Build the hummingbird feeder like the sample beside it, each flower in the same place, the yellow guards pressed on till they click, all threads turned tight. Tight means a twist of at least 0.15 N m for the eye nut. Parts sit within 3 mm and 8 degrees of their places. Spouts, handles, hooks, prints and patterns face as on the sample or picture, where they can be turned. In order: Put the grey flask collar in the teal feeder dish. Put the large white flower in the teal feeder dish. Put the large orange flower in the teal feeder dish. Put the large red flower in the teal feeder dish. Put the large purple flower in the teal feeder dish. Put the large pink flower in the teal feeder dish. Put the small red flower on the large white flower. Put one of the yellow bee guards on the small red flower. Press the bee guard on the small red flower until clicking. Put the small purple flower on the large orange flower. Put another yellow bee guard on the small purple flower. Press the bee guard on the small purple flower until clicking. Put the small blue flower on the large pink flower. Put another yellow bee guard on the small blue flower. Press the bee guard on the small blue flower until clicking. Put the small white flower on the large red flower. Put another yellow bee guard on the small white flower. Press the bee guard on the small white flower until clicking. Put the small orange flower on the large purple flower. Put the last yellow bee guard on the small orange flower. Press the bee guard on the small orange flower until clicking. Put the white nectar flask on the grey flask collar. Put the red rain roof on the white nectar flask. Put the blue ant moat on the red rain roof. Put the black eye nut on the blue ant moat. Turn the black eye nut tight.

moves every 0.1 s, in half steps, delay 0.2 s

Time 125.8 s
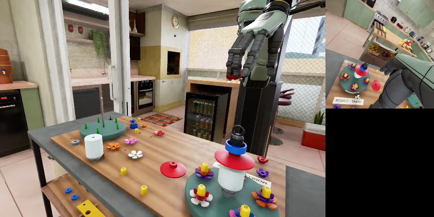C515 R565504365500600500414500449115t519487648i527625649m505626650r484626645e605512438

hold
Rm500498500
Ri497500500m500477498r500488501
Ri495500500m501448482r500451492
Ri493500499m502435455r502430465
Rm502453450r503440438
Rm502480464r504472444
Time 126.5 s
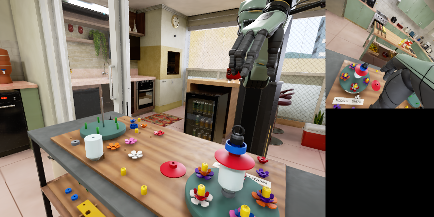C515 R565504365500600500414500449087t519487648i521622649m506563619r484563624e605512438

hold
Rm500498492
Ri500501500m500499494
R493504502t500503501i500497500
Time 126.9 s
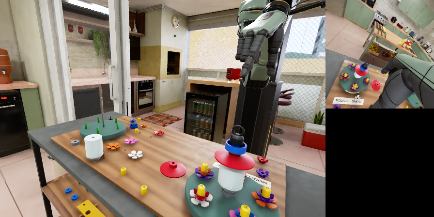C515 R565504365500600500414500449081t520487647i520621650m508553594r487549580e605512438

R483512505498502499500t500507501i500494500
R473520509497504498500t500510501i500491500
R464526510495506496500t500511500i500490500
R459530511494506498500t500510500i500490500
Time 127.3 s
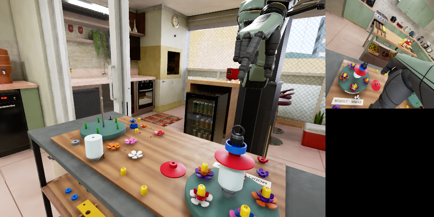C515 R561507367501600499413500451068t520496649i520613650m508552590r487549580e603514439

R453534514494508498500t500510500i500489500
R449536516492508497500t500511500i500489500
R446538516492508497500t500511500i500489500
R446540516494508498500t500511500i500489500
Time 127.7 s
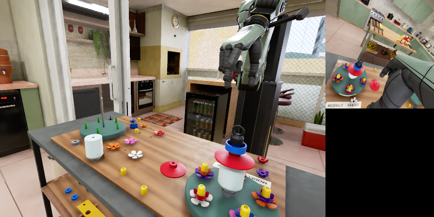C515 R552514369503600494411500455051t520507649i520600650m508552590r487549580e598518445

R448540515494508498500t500510500i500495500
R448538515492510497500t500510500i500495500
R448538515491510498500t500502500i500495500r500500499
R449538516493508499500t501514498i502480497m500500497r500500497
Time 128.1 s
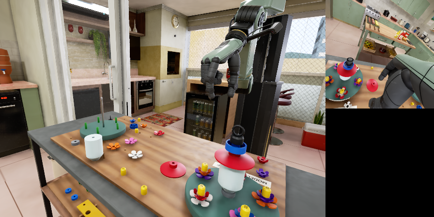C515 R540522372505599489408501461033t520520649i520591650m508552590r487549580e594522451

R452536516494506498500t499500500i500498500m500501500r499500500
R456532514494506498500t500502500i499503500r500500501
R460530512494508501500
R467524510494506501500m500500501
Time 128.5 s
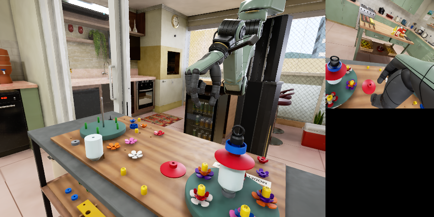C515 R528531375506598484406500467026t520524649i520586650m508553589r487549580e590525457

R473522509496504499500
R477518507496504499500
R481514505
R488510503
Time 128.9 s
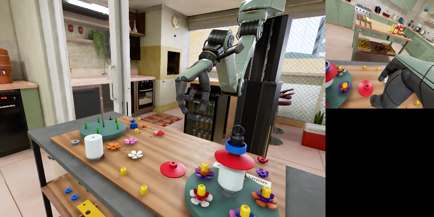C515 R522535377506598480405500470027t520525649i520587650m508553590r487549580e589526460

R496504502
hold
hold
hold
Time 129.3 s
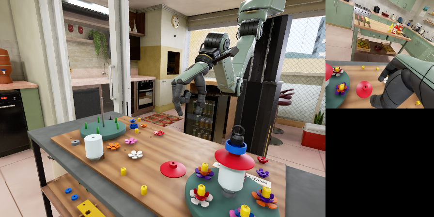C515 R521537377506598480405500470027t520525649i520587650m508553590r487549580e588527461

B504500498
B513500493
B525500486
B536499479
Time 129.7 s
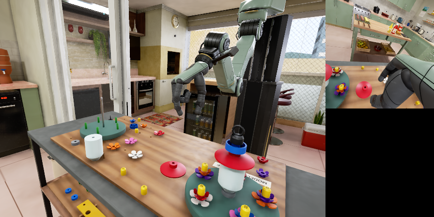C515 R517536377505598480404499472027t520525649i520587650m508553590r487549580e586527460

R490506497 B545499473
B551499472
B554499470
B553498469
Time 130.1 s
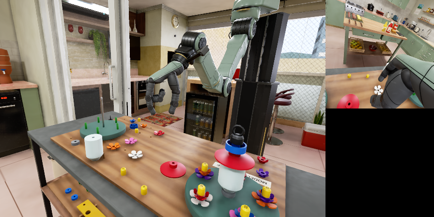C515 R486537378504598480402500479027t520525649i520587650m508553590r487549580e565527456

B549499472
B543499478
B534499481
B523499486
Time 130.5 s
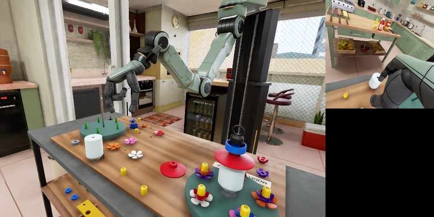C515 R458537381503598479401500487027t520525649i520587650m508553590r487549580e540527453

R506496501 B510500495
hold
hold
hold
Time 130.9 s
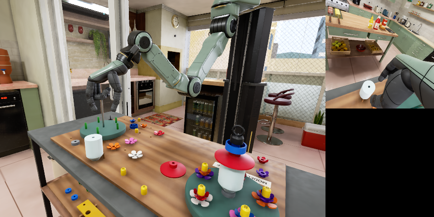C515 R450537383502598479401500489027t520525649i520587650m508553590r487549580e532527452

hold
hold
hold
hold
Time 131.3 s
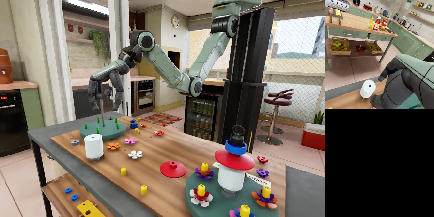C515 R450537383502598479401500489027t520525649i520587650m508553590r487549580e533527452

R487510509497502501500
R466528519496506500500
R448542527492508498500
R435546534491510500500
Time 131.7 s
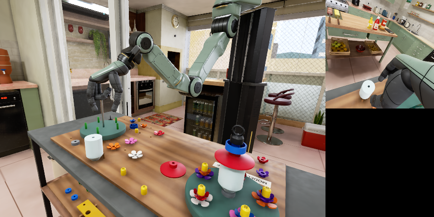C515 R447540385502597478400500491027t520525649i520587650m508553590r487549580e532527454

R431552539491512500500
R431556539488512501500
R428556540488512501500
R427556541488512501500
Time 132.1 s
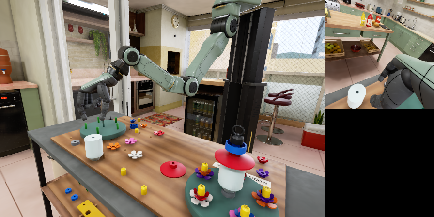C515 R432551392501596471400500499027t520525649i520587650m508553590r487549580e528528460

R428556540489512503500
R434554536489512503500
R443546532492512503500
R456542525495510502500
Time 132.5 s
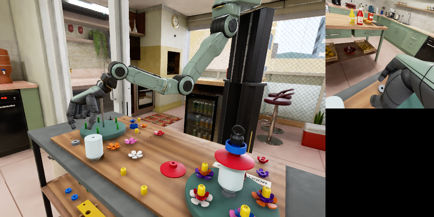C515 R416563400498593463400501508027t520525649i520587650m508553590r487549580e523526465

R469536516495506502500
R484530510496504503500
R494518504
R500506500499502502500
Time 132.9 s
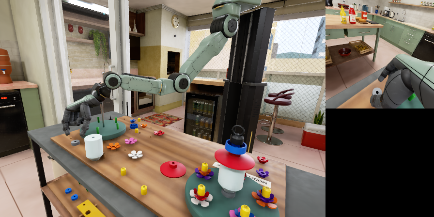C515 R409572404495591460401500512027t520525649i520587650m508553590r487549580e519524466

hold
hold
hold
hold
